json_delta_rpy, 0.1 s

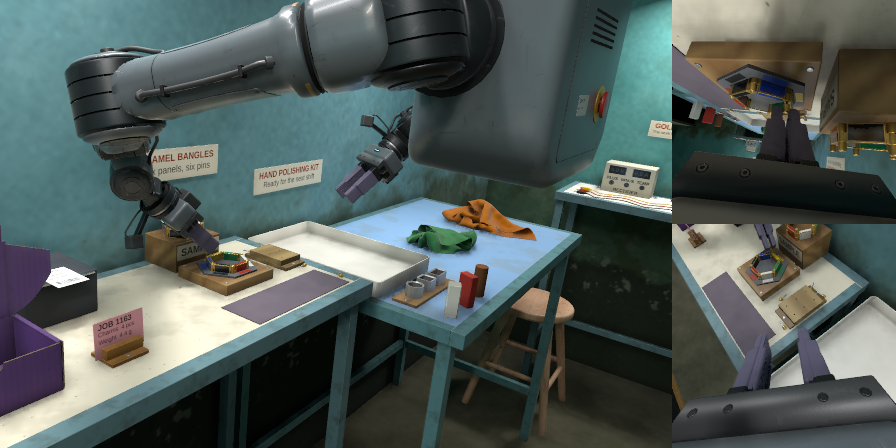R 401 -250 159, 36 64 -68, 87 -50 0, 34. L 538 16 66, -18 -70 -69, 97 -26 0, 7. Base. Camera -237 770 436, 52 -81 -28, -82 -56 9

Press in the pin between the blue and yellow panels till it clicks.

{"left": {"position": {"x": 0.0, "y": 0.1, "z": -2.4}, "grip": 0.00}}
